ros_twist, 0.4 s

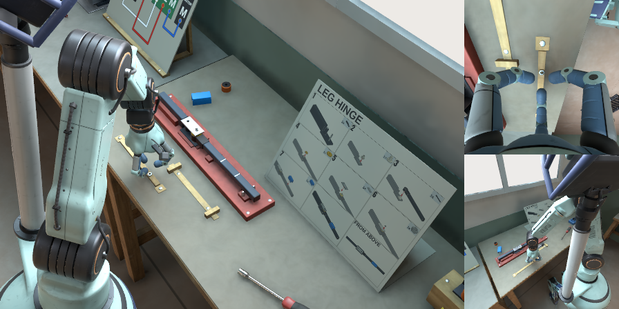R 189 292 881, 0 -1 -100, -97 26 -1, 26, tips 0 -21 132, 18 10 132, -18 10 132. Base. Camera 2 -694 1996, 27 62 -74, 92 -39 1

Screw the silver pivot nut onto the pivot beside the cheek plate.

twist: {linear: {x: -0.002, y: 0.004, z: -0.055}, angular: {x: 0.01, y: 0.01, z: -0.05}}
gripper: {position: 0.026}
thumb: {thumb_x: 0.000, thumb_y: 0.000, thumb_z: 0.000}
index: {index_x: 0.000, index_y: 0.000, index_z: 0.000}
middle: {middle_x: 0.000, middle_y: 0.000, middle_z: 0.000}
cmd_vel: {linear: {x: 0.000, y: 0.000}, angular: {z: 0.000}}
